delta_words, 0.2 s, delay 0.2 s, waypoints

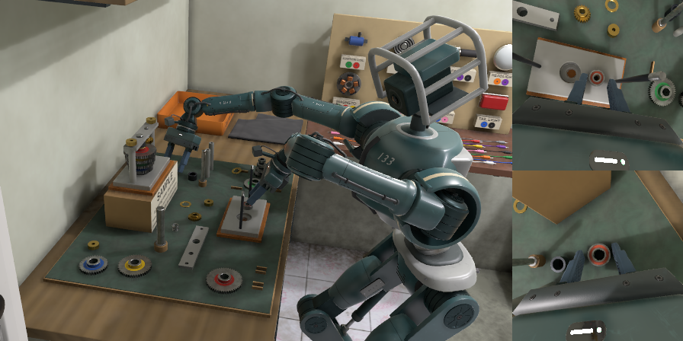R -215 789 1499, -26 84 -48, -88 -1 47, 51. L 48 749 1271, -53 84 8, 15 0 99, 38. Base. Camera 825, 4 46 89, 100 -8 0

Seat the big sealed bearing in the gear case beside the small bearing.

R down 4 tipaway 0 close 40 L right 15 up 81 near 28 tipaway 0 B500500500
